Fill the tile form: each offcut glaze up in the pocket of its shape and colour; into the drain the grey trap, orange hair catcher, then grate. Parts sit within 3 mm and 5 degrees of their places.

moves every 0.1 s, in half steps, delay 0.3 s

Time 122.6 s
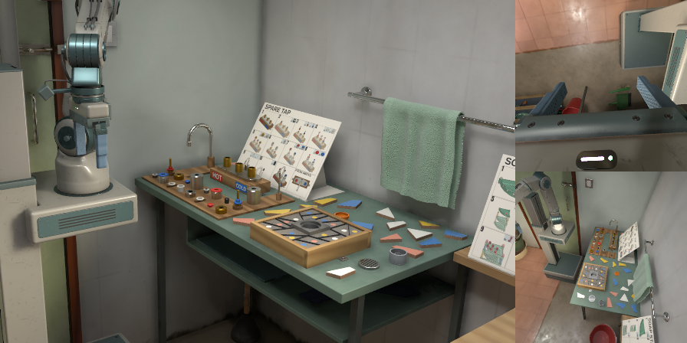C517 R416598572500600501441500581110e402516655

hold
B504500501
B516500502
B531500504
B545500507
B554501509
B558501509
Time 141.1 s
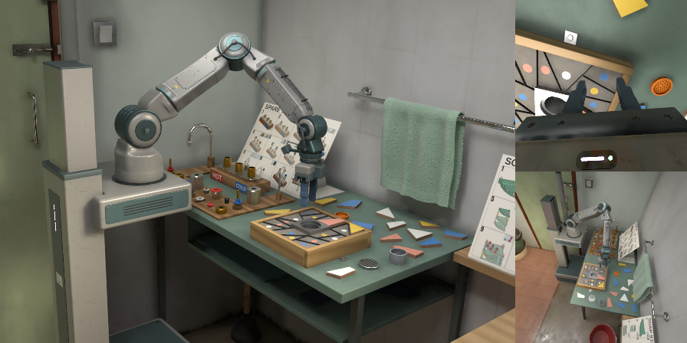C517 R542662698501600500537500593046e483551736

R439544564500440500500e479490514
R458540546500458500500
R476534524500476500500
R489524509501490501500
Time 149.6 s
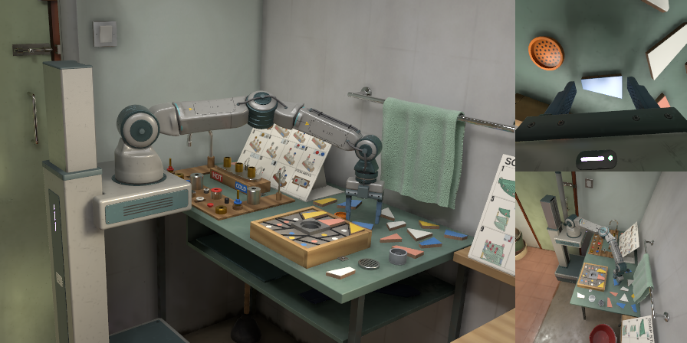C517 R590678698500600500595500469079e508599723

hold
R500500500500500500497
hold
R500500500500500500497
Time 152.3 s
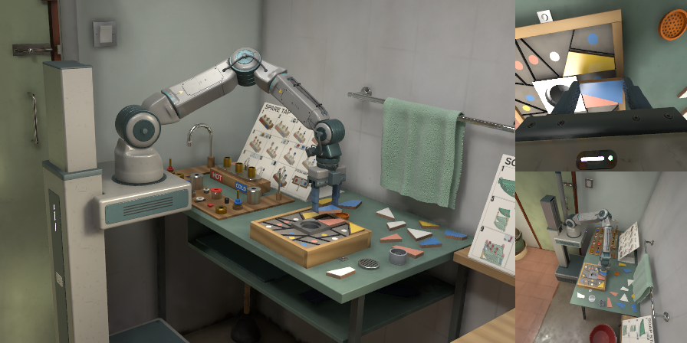C517 R557663682501600500580499560066e496565730

hold
hold
R501504501
R501510501
R501514501
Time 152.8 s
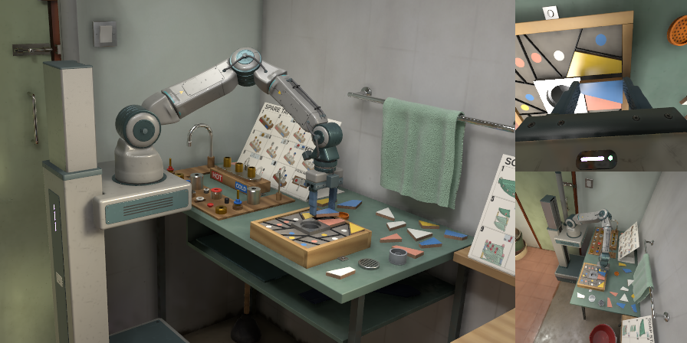C517 R556664681500600500579500562066e496566730

R500512500
R500508500
R500504500
hold
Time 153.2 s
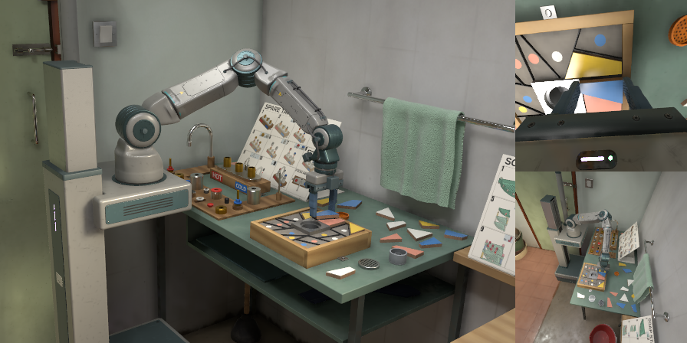C517 R556666681500600500579500562066e497567730

hold
R500500500500500500506
hold
R500498500
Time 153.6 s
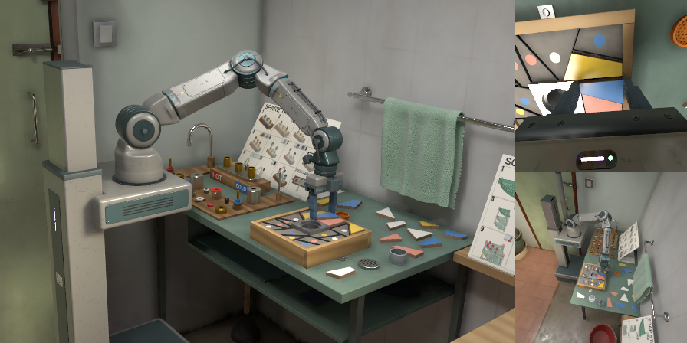C517 R556668681500600500579500562066e497567730

R500488500
R497474503
R488458522500492500500
R480446546500480500507
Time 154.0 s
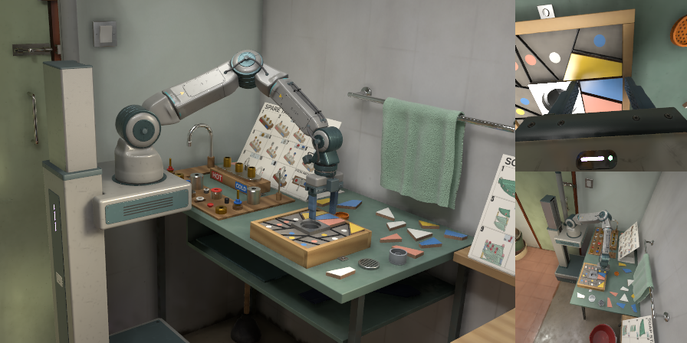C517 R556668681500600500579500562072e497567730

R468442577500462500500e444446544
R458448603501448501500e430442553
R453458617499440501500
R453466620499436501500
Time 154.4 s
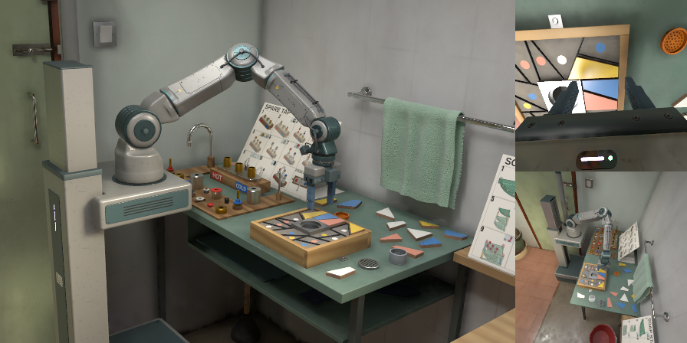C517 R554659686500600500574500567079e492561733

R452470618501436501500
R453470617501436501500e426458530
R452476618500434500500
R448482620499432501500
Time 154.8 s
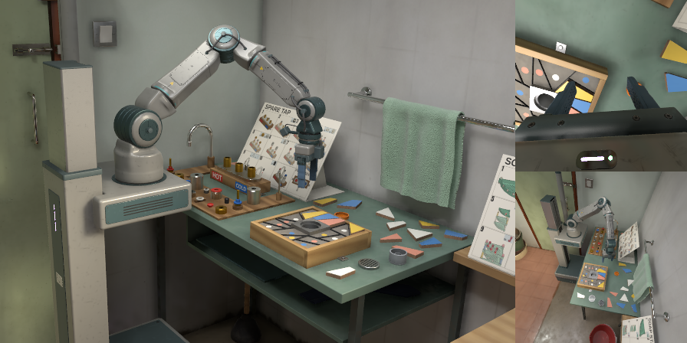C517 R543649712500600500535500594079e472546745

R443490619499432501500
R442494617500430500500
R442498617501428501500e447482514
R440498616501428501500e453490516
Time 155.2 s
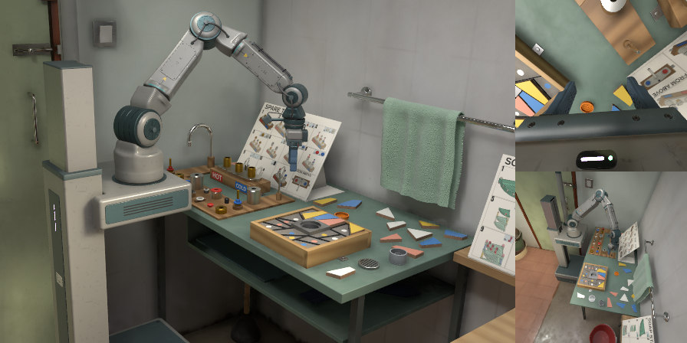C517 R533645734500600500492500600079e460540749

R440498616500430500500
R439498618500430500500
R440498616499430501500
R442498617499434501500
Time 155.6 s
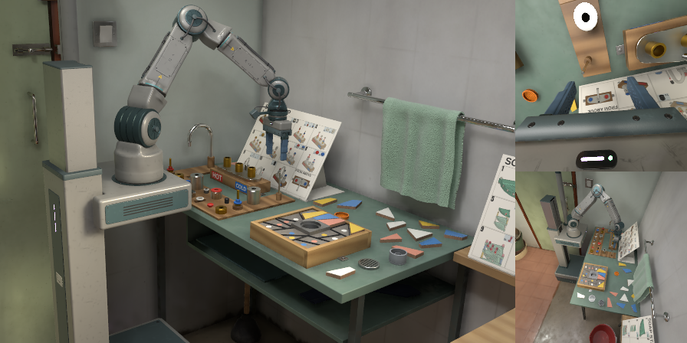C517 R520644759500600500443500582079e449536752

R441498619501442501500e470510527
R439498620501450501500e469516531
R439496620500456500500e473520532
R441496619500458500500e476524535
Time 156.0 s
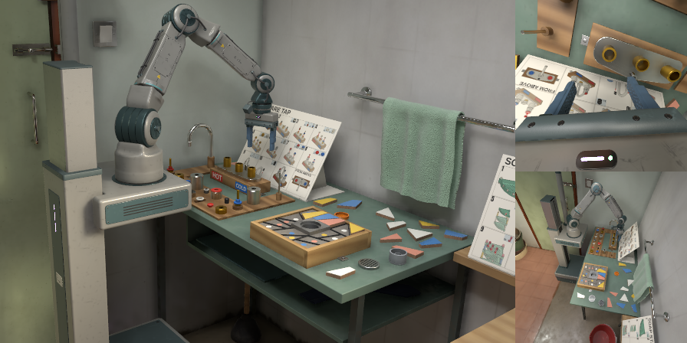C517 R507644783500600499410501544079e441535755

R442496617501460501500e479528538
R443498616501464501500
R453500611500472500500
R465504606501482499500
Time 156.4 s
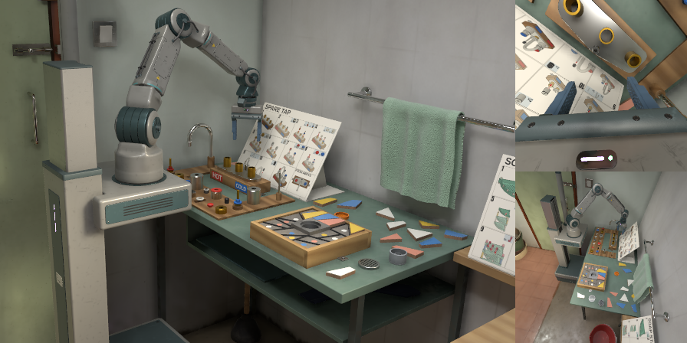C517 R494643809500600499401500510079e435540762

R476508597503490500500
R484514589
R495528574
R501548561
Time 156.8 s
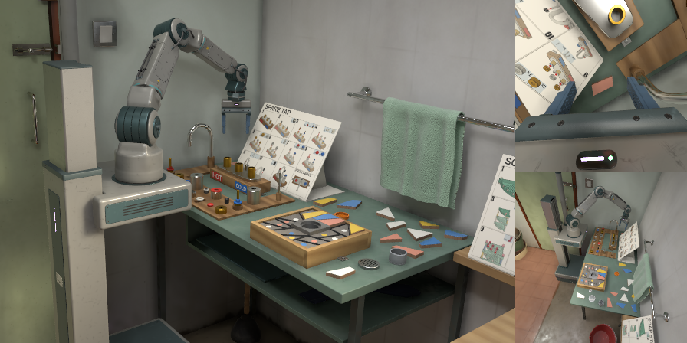C517 R483643835501600499401500488079e433551773

R509566538
R514576521e514560526
R512580508
R509580502
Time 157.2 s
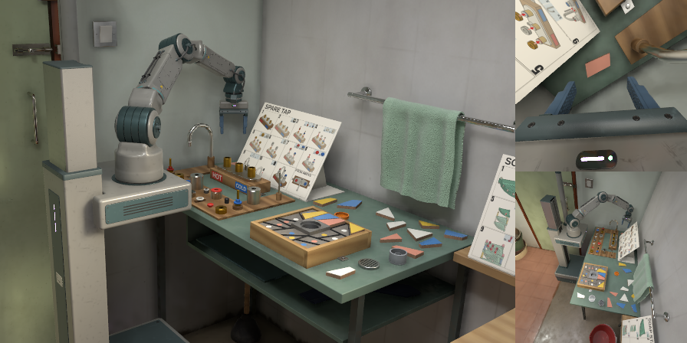C517 R481651850500600500401500487079e437565781

R507570498
R503558497
R500540497
R501524499
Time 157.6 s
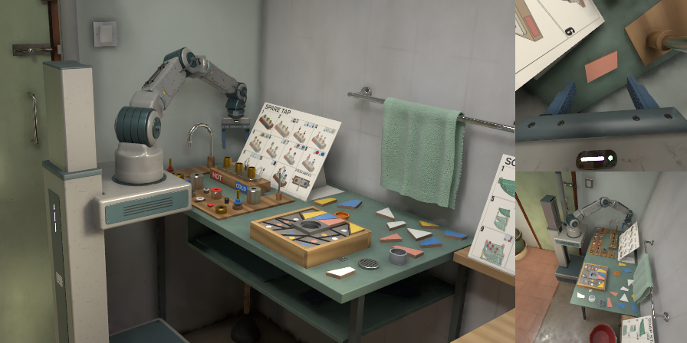C517 R483665852500600500401500487079e439574784

R500510500
hold
R500500500
hold
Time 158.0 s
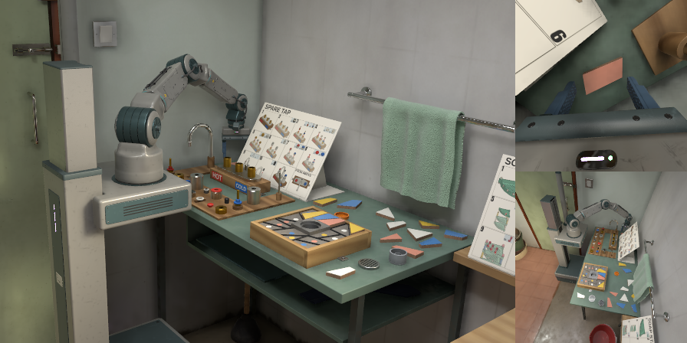C517 R484675851500600500401500487079e440578786

R500502500
R497510497
R496520496
R497522497
R499516499
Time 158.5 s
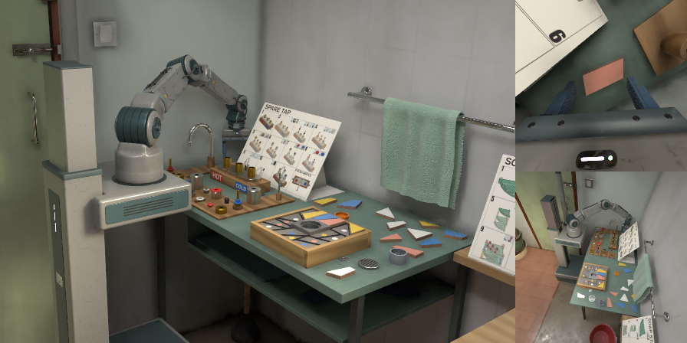C517 R484676852500600500401500487079e440579786

R500510500
R500504500500500500497
R500500500500500500497
R500498500500500500497
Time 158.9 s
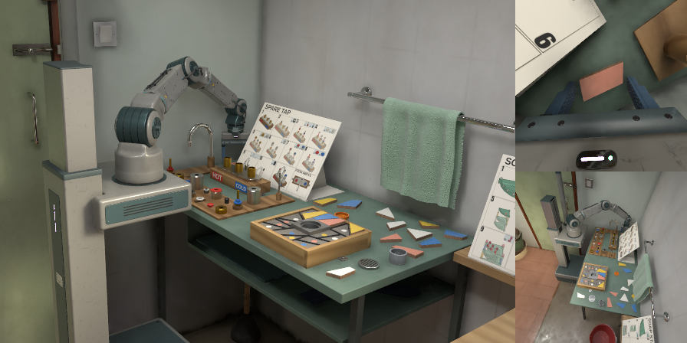C517 R483680851500600500401500487079e440581786

hold
R500500500500500500497
hold
R500500500500500500497
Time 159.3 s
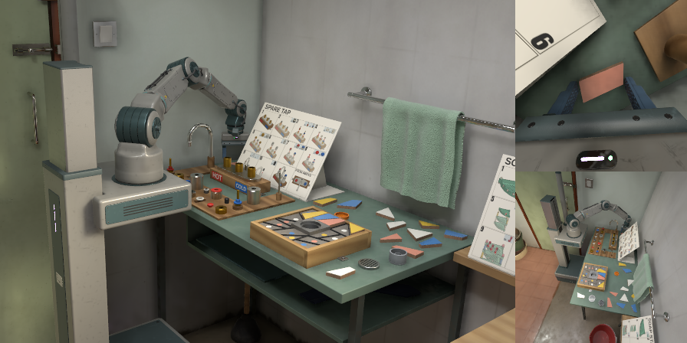C517 R483680851500600500401500487073e440581786

hold
R500500500500500500497
hold
R500498500500500500497
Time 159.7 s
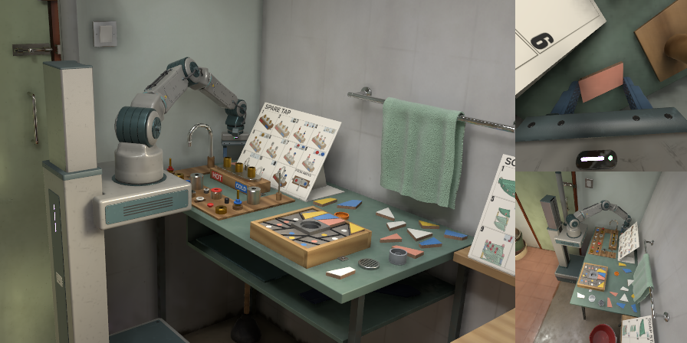C517 R483680851500600500401500487067e440581786

R500486500500500500497
R500470500500500500497
R500454500500500500497
R499442501500500500497
R497424500500500500497e485460489
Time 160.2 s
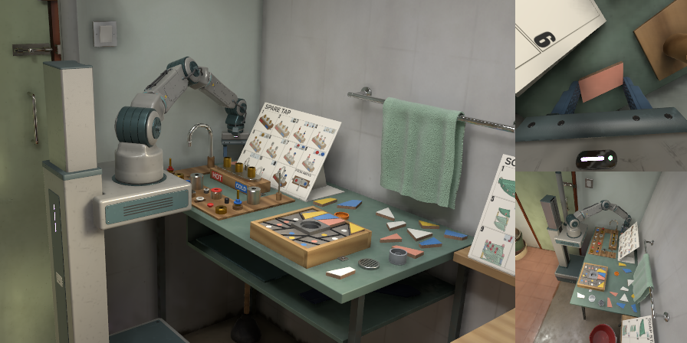C517 R483678851500600500401500487066e440580786

R496410499500500500497
R491402495500500500497
R488404486500500500497
R489414468500500500497
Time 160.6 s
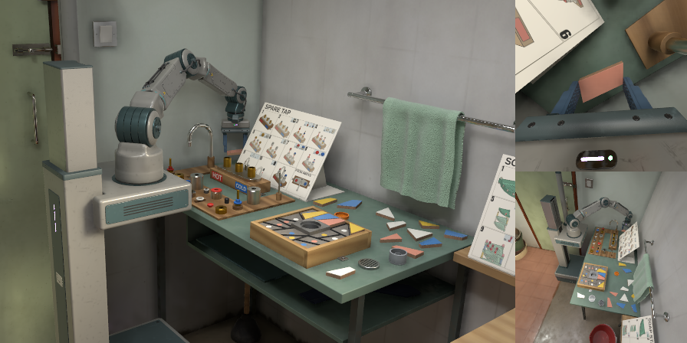C517 R483664851500600500401500487066e439573784

R493428448499500501497
R505454423497500500497
R515478406499502499497e485434454
R523490394500512500497e489438452
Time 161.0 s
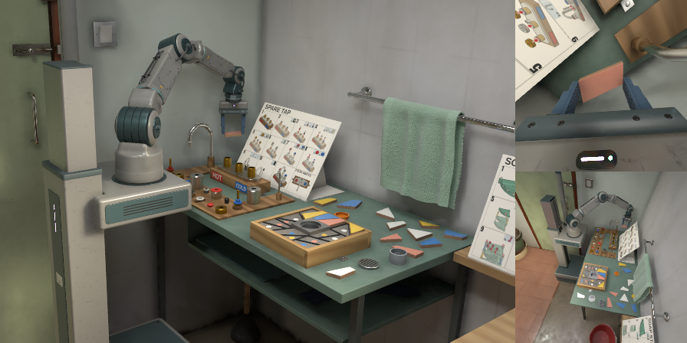C517 R481645847500600501401500487066e435560779

R531494385500522500497e496444451
R537498379500534500500e503450452
R539502376499544501500e505460456
R538502378499556501500
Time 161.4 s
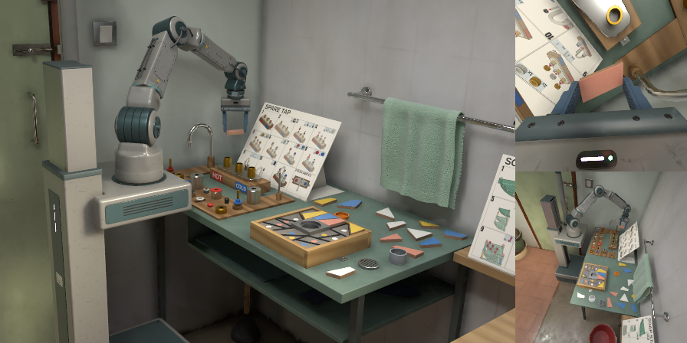C517 R484641826500600500400500493066e432546769

R537504379500568500500
R534504382499576499500
R531502385499582499500
R529502388500586500500e499488483
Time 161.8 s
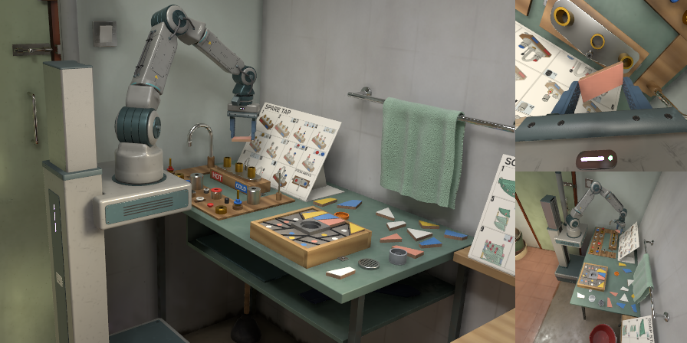C517 R493641801500600500404500529066e433536759

R529504388500586500500
R529504388500584500500
R530504387500584500500
R529502385500586500500
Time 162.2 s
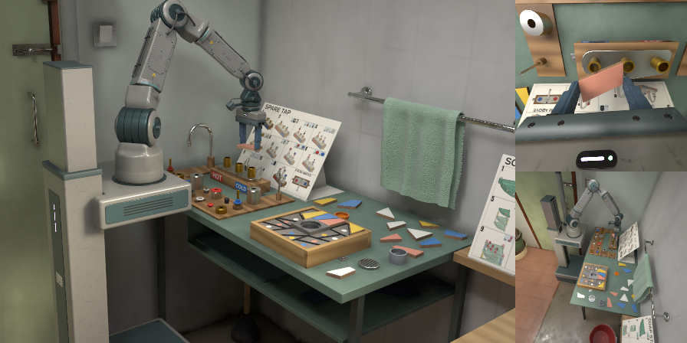C517 R500642776500600501438500579066e433532753

R527502387497586500500e523506502
R527504390497586500500e527512509
R529506388500584500500e537516507
R531506385500584500500
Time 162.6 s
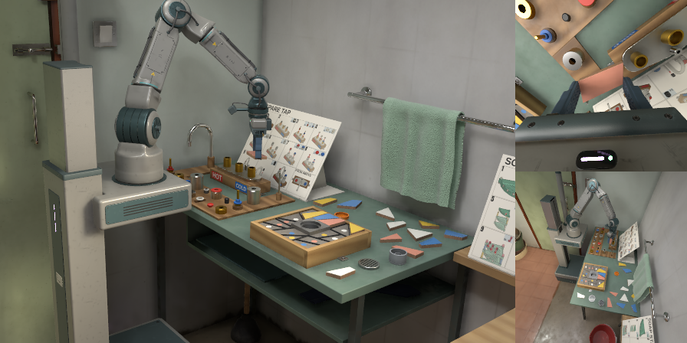C517 R506643752500600501497499600066e437530750

R531508385500582500500
R536512386499578499500
R538516384499576499500
R541518383500574500500e586542489
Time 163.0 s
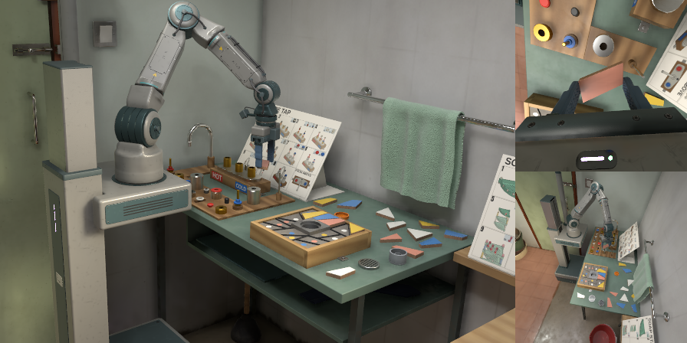C517 R513644728500600500557500582066e444533751

R543518382500572500500e591548483
R543518382499572499500e592550473
R541520383499572499500e589550462
R541520383500572497500e588554453
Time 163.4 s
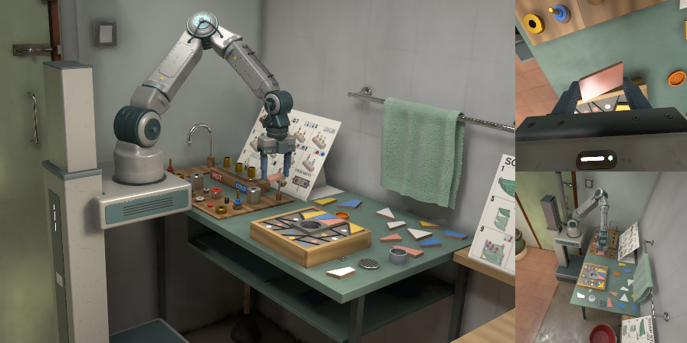C517 R522648704499600500592500539066e461540749

R541518383500572497500e584558446
R541518383499572499500
R541520383500572500500
R543522385500570500500
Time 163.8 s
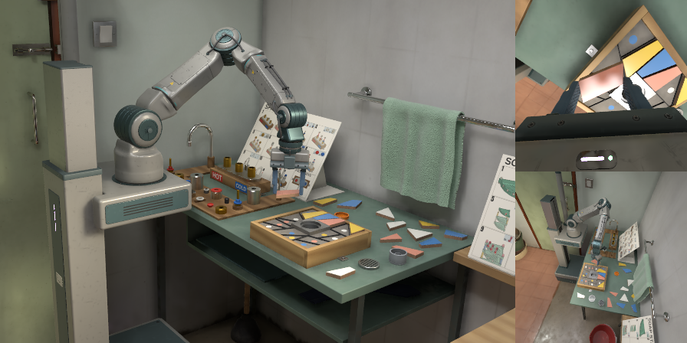C517 R531652679500600500599500486066e481552741

R541526386500564497500e561564418
R535532405499550499500
R529536426499536499500
R520532454499520499500
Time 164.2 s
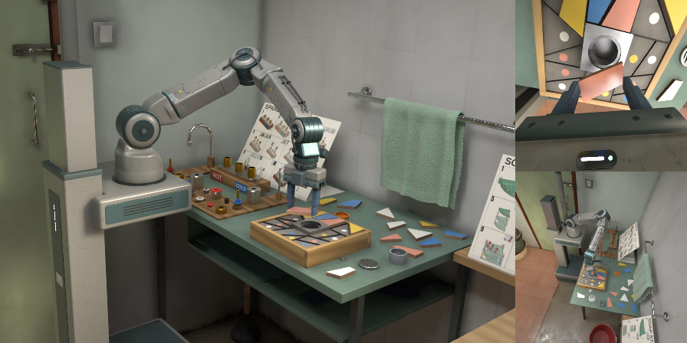C517 R540656654499600500579501439066e497565726

R512526475500510497500
R505514491
hold
R500498500
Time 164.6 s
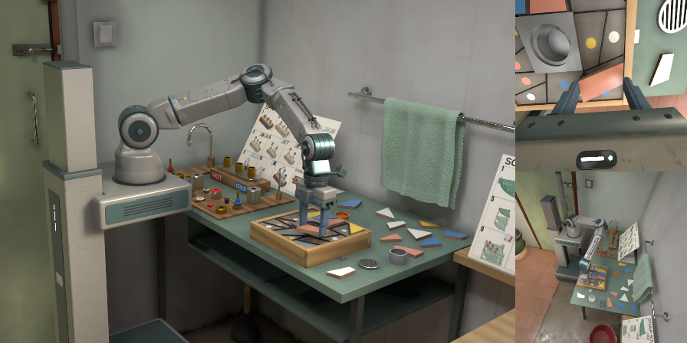C517 R546663640500600500563500422066e505576712

hold
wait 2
R500504500
R501510499
R501514499
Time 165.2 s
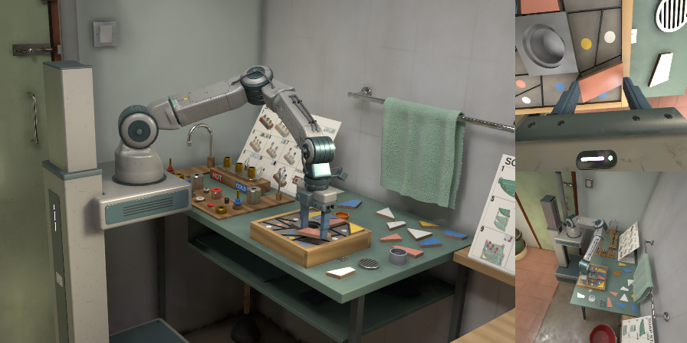C517 R547665640500600500562500421066e506577711

R500516500
R499514501
R500512500
hold
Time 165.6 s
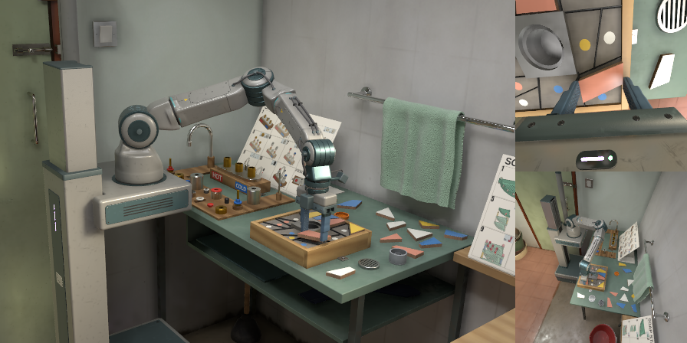C517 R547667639500600500562500421066e506578711

hold
hold
R499500501500500500510
R499500501500500500506
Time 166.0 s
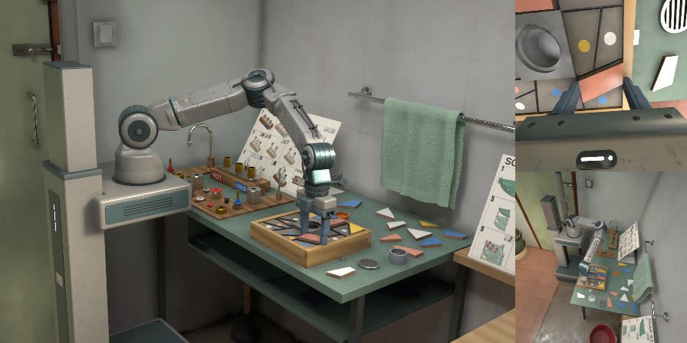C517 R547669639500600500562500421066e507579710

hold
hold
R500498500
R500488500
R502478504500496500500
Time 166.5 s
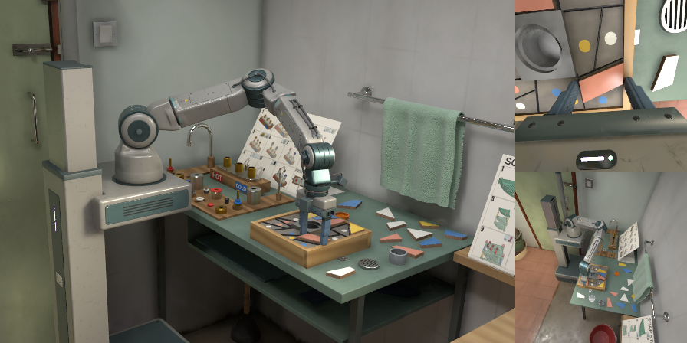C517 R547669640500600500562500421072e507579710

R513478528500480500500e494490522
R525482558500462500507e491490540
R540486590499444501500
R546488610499432501500
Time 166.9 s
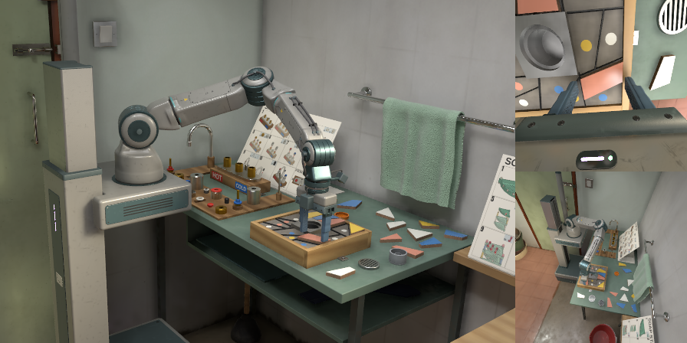C517 R547666640500600500564500423072e506577711

R551490617500426500500
R551492617501426501500e480490552
R549492615501426501500e484498547
R549496615500426500500
